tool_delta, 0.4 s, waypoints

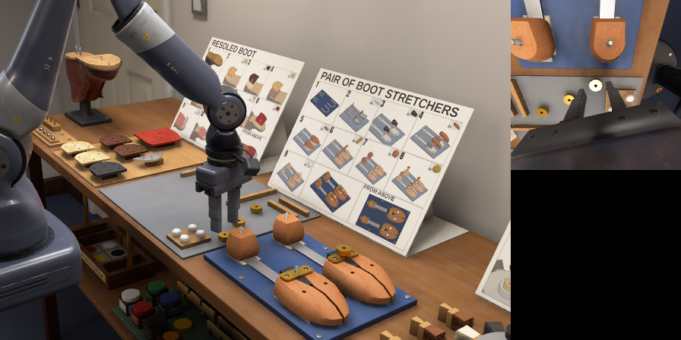R -50 535 1112, 0 100 0, -60 0 -80, 39. Base. Camera 577, 1 36 93, 100 -2 0

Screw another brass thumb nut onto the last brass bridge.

R501500526500500499500
